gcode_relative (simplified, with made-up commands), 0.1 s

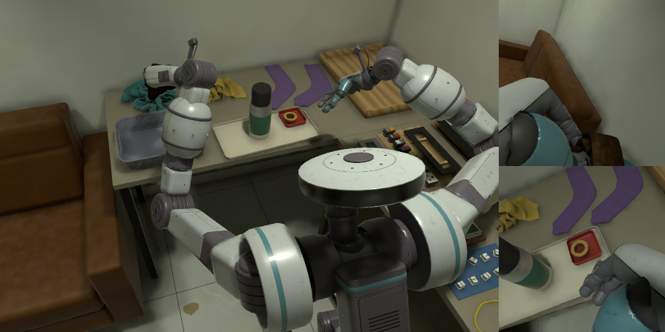R 675 -203 1056, -15 75 -64, 78 -31 -54, 91, tips 21 2 153, 30 114 155, 6 114 155. L 890 338 1131, 79 -4 -61, -5 -100 -1, 0, tips 23 -54 153, 23 -83 154, 9 -56 79. Base. Camera -271 370 1890, 65 -20 -73, -28 -96 2

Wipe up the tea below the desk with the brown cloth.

T1 G91 G1 X0.0 Y0.0 Z0.0 A0.0 B0.0 C0.0 S90.6
T2 G91 G1 X0.1 Y0.1 Z14.6
